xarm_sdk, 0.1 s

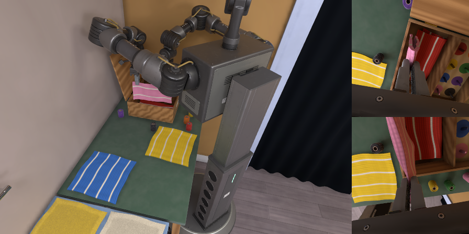R 402 57 262, 0 0 -100, 73 -69 0, 4. L 525 188 262, 0 1 -100, 73 -68 -1, 5. Base. Camera -503 673 969, 60 -46 -65, -57 -82 6
right.set_servo_cartesian([401.8, 57.1, 261.8, -180.0, -0.2, 46.5])
right.set_gripper_position(34)
left.set_servo_cartesian([525.5, 188.4, 262.2, -179.7, -0.2, 46.8])
left.set_gripper_position(42)
base.move(0.0, 0.0, 0.0)

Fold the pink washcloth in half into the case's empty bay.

right.set_servo_cartesian([401.5, 58.7, 262.5, -180.1, -0.2, 46.4])
right.set_gripper_position(11)
left.set_servo_cartesian([525.1, 190.0, 262.0, -179.8, -0.2, 46.8])
left.set_gripper_position(53)
base.move(0.0, 0.0, -2.5)
